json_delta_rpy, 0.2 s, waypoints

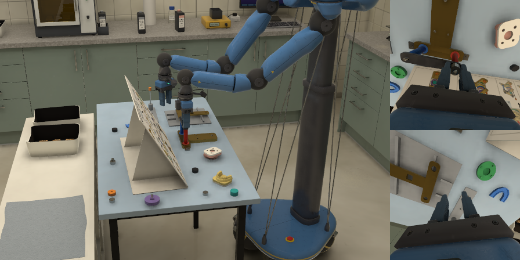R 600 -308 106, 0 0 -100, 94 34 0, 33. L 623 -7 114, 0 0 -100, 22 97 0, 24. Base. Camera 1485 1910 1065, -39 -82 -42, -90 43 0

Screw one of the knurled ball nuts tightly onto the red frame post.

{"right": {"position": {"x": 0.1, "y": -0.5, "z": -0.2}}, "left": {"position": {"x": 0.0, "y": -1.2, "z": -0.2}, "rotation": {"roll": 0.0, "pitch": 0.0, "yaw": -29.1}, "grip": 0.00}, "base": {"forward": 0.0, "left": -0.2, "turn_left": 0.0}}
